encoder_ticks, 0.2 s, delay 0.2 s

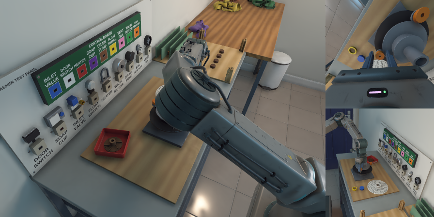R joints -18 61 -77 99 62 74 144, 517 -253 959, 0 0 -100, 61 79 0, 35. Torso joints 532. Base. Camera 275 358 1527, 36 -63 -69, -85 -53 4
1847,2738,1173,3177,2754,2890,3681,35,532,0,0,2048

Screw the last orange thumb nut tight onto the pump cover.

1851,2709,1192,3174,2722,2875,3541,35,532,0,0,2048
